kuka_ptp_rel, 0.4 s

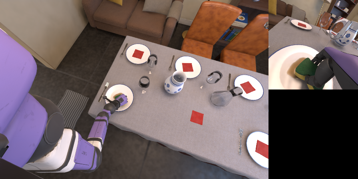R joints -111 -22 80 22 -22 42, -26 287 45, -22 13 -97, 51 86 0, 39, tips 15 15 123, 21 70 124, 4 68 123, -12 64 120, -28 63 108. Torso joints 516. Base. Camera 181 52 1014, -13 34 -93, 94 35 0

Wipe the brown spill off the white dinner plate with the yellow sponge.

PTP_REL {A1 -14.28, A2 3.93, A3 -5.64, A4 8.72, A5 -2.03, A6 8.44}
GRIP(23.6)
